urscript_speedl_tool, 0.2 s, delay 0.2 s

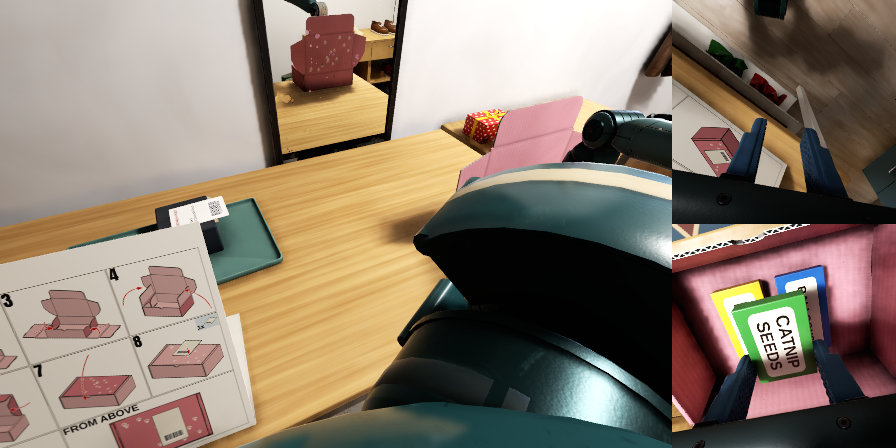R 427 430 488, -5 99 10, -91 0 -41, 53. L -380 376 -62, 0 100 1, -64 1 -76, 33. Base. Head -50 42. Camera 1316, 0 67 74, 100 0 0

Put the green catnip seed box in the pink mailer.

speedl(in_tool([-0.005, -0.005, 0.086, 0.01, -0.03, 0.00]), a=5) # right
rq_move(96) # right
speedl(in_tool([0.000, 0.000, 0.000, 0.00, 0.00, 0.00]), a=5) # left
rq_move(178) # left
set_base([0.000, 0.000, 0.00])
set_head([0.00, 0.00])
